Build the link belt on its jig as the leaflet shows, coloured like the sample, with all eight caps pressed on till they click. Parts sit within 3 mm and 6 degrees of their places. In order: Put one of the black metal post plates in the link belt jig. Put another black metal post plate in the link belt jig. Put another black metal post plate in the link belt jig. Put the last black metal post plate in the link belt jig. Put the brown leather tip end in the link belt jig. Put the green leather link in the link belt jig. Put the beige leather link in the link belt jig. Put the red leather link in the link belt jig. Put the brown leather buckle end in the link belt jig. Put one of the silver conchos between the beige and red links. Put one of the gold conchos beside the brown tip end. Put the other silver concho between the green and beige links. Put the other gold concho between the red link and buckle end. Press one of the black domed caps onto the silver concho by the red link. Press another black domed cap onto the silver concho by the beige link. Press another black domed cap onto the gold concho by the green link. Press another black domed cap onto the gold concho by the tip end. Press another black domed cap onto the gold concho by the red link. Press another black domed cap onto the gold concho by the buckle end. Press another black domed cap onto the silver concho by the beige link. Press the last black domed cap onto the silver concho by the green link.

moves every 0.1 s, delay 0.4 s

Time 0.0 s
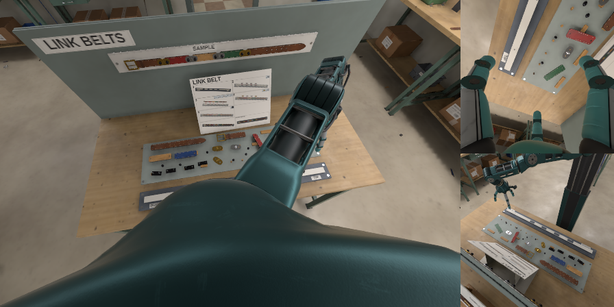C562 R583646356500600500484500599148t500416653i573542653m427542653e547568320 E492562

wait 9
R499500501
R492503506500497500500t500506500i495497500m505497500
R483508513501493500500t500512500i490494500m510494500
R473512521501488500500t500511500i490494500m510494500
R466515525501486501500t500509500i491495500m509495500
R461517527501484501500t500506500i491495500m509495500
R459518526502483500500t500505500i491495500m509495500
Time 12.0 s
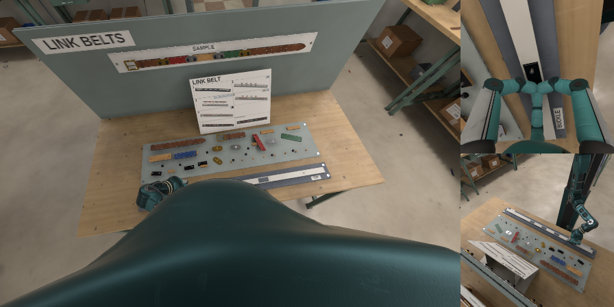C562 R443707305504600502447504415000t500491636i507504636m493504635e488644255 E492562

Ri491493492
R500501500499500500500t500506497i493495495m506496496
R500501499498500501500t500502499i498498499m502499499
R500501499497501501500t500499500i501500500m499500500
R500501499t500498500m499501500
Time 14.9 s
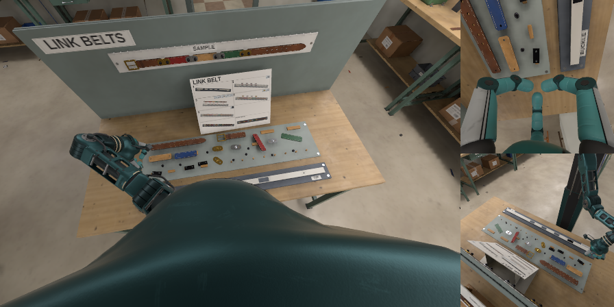C562 R404669330501600500450501414015t500484636i514508636m486508636e451621280 E492562

R500504500e500504500
R500510500e500510500
R500517500e500517500
R500522500e500521500
R500526500e500523500
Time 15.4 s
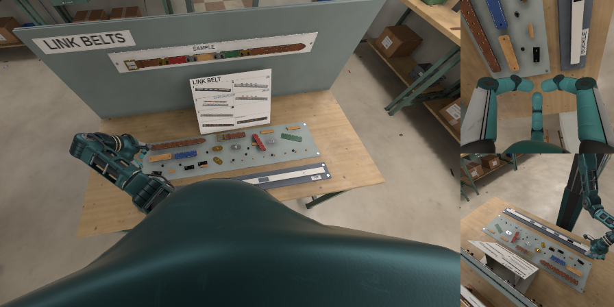C562 R404669330500600500450500414015t500484636i514508636m486508636e450620280 E492562

R500526500e500523500
R500524500e500522500
R500521500e500521500
R500521500e500521500
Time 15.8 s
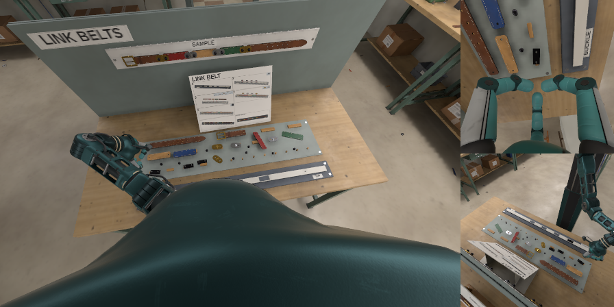C562 R404670331500600500450500414015t500484636i514508636m486508636e450620280 E492562

R500521500e500521500
R500520500e500521500
R500520500e500521500
R500520500e500521500
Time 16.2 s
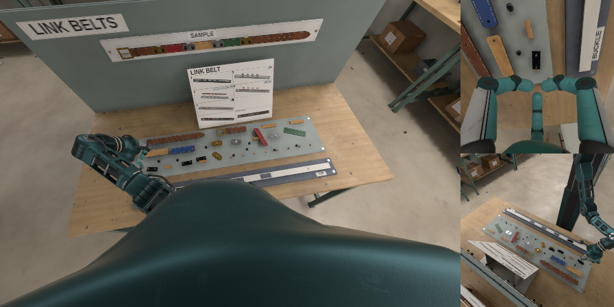C562 R404671330500600500450500414015t500484636i514508636m486508636e451620280 E492562

R500521500e500521500
R500520500e500521500
R500516500e500521500
R500508500e499514500
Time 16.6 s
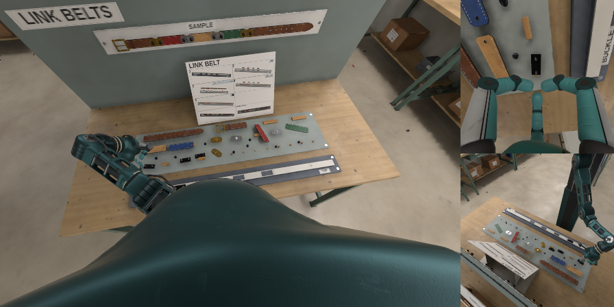C562 R404671330500600500450500414015t500484636i514508636m486508636e451620280 E492562

hold
hold
hold
hold
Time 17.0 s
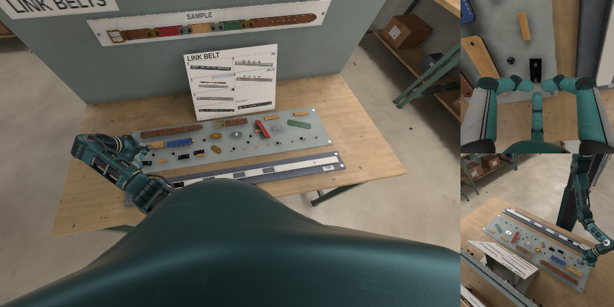C562 R404670330500600500450500414015t500484636i514508636m486508636e450620280 E492562

R501502500
R500505501
R500508502
R500509502500501500500
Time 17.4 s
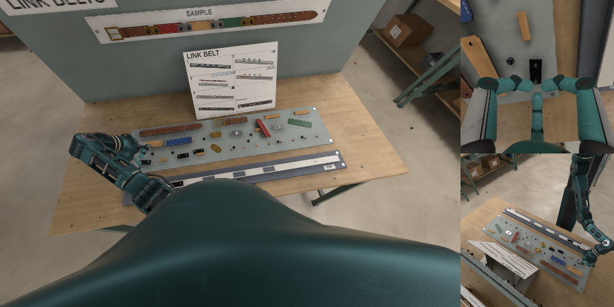C562 R404669331500600500450500414015t500484636i514508636m486508636e450620280 E492562

R500510501t500501500i499499500m501499500
R500508500t500502499i498499499m503498498
R500505500t500501500i499499500m501499500
R500502500t500502499i498499499m503498499
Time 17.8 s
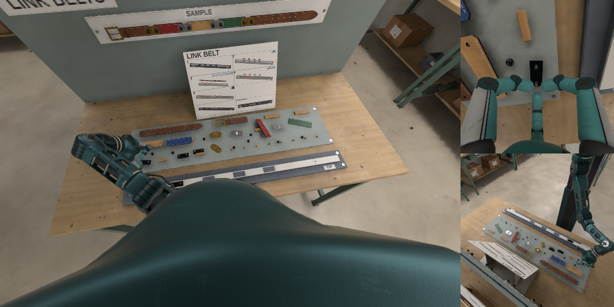C562 R404671331500600500449500414015t500484636i514508636m486508636e450620280 E492562

Rt500500501i500500501m499500501
hold
Rt500504501i497498501m503498501
Rt500505500i496498500
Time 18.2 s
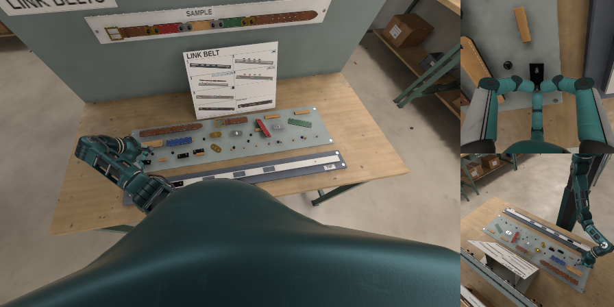C562 R404674331500600500449500414012t500485636i513507636m488507636e450620280 E492562

Rt500505500i496497500m504498500
Rt500505500i496497500m505497500
Rt500501500i499500500
Rt500501498i498499498m502499498
Rt500504496i494496495m505497494
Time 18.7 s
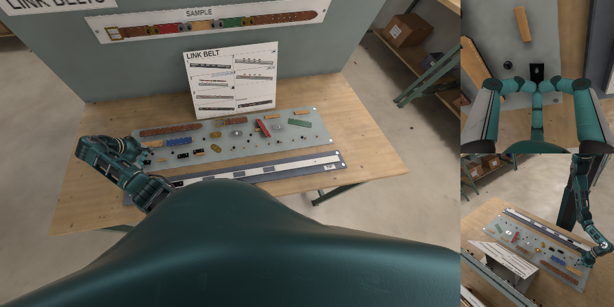C562 R404674331500600500449500414005t500490637i510506636m491505637e450620280 E492562

Rt500506495i492495493m507496493
Rt500505497i493496495
hold
hold
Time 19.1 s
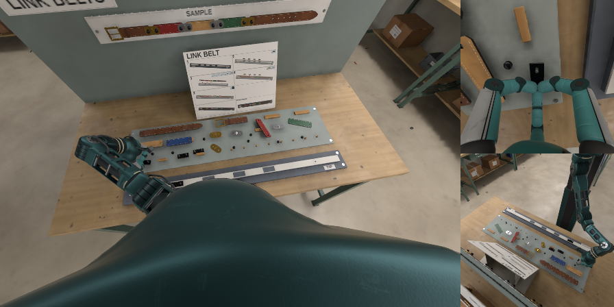C562 R404674331500600500449500414002t500491637i509505637m493504637e450620280 E492562

R500497500m506497496
R500493500
R500490500
R501488500
R506484498
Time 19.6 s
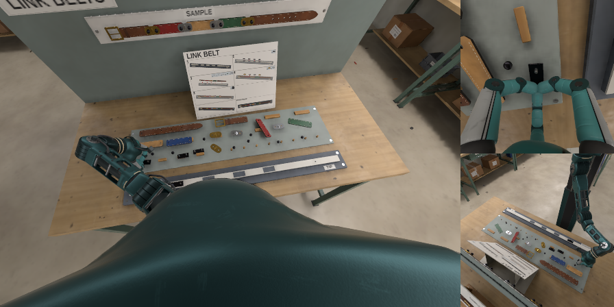C562 R404674331500600500449500414000t500492636i508505636m493504636e450620280 E492562

R514482496500499500500
R527487492500498499500
R538493489501498499500t500505496i492495494m507496494
R546498487502498498500t500506496i491495493m508495494
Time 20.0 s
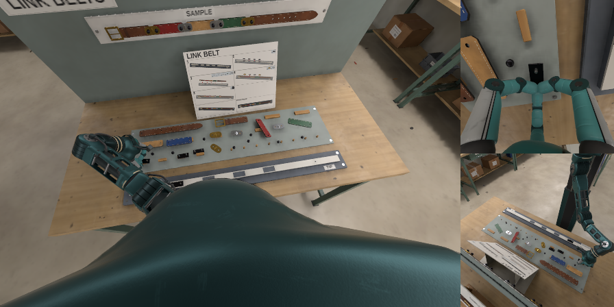C562 R404670331500600500449500414000t500492636i508505636m493504636e450620280 E492562

R549499486503498498500t500507495i490494492m509495493
R550500485503497497500
R550501485503497496500
R549501485503498496500
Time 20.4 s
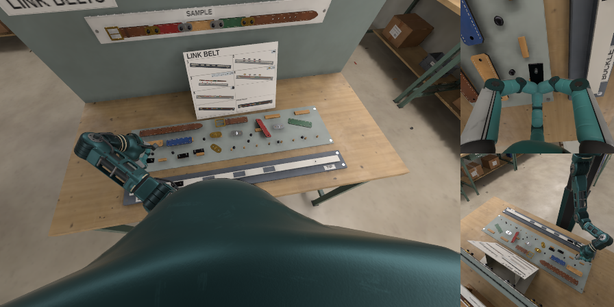C562 R414665328500600501451501413000t500492636i508505636m493504636e458627277 E492562

R549500485504498496500
R549500485504498496500
R550501486503497497500
R550502486503497497500
